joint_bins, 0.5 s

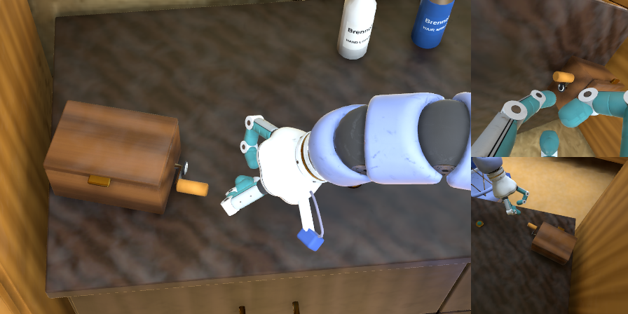R joints -29 11 30 26 51 -32 9, 869 -44 99, 57 14 -81, 71 41 57, 10, tips 0 0 147, 17 9 109, -17 9 108. Torso joints 454. Camera 557 351 980, 33 -40 -85, -77 -64 0

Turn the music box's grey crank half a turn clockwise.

119 125 127 124 119 133 123 18 128 128 128 128 128 128 128 128 128 128
